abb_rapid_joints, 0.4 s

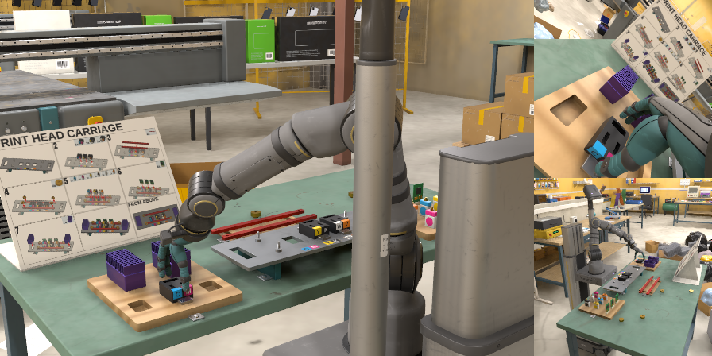R joints 44 -17 87 125 -18 30 60, 367 247 871, 0 0 -100, 100 0 0, 69, tips 13 -1 105, 20 80 106, 6 81 105. Torso joints 427. Base. Camera -715 790 1390, 79 -55 -26, -57 -82 -1
MoveAbsJ [44.0,-17.2,86.9,125.1,-17.8,30.2,60.2], vmax, fine, tool0;
g_MoveTo 69.3;
Set_thumb [13.1,-1.5,104.6];
Set_index [20.1,80.2,105.7];
Set_middle [5.5,80.6,105.5];
Set_torso [427.4];
Set_base [0.0,0.0,0.0];

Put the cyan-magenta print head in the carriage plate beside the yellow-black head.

MoveAbsJ [49.8,-18.5,92.7,126.4,-17.2,27.2,61.0], vmax, fine, tool0;
g_MoveTo 54.5;
Set_thumb [13.1,6.7,104.6];
Set_index [20.1,73.6,105.6];
Set_middle [5.5,72.2,105.5];
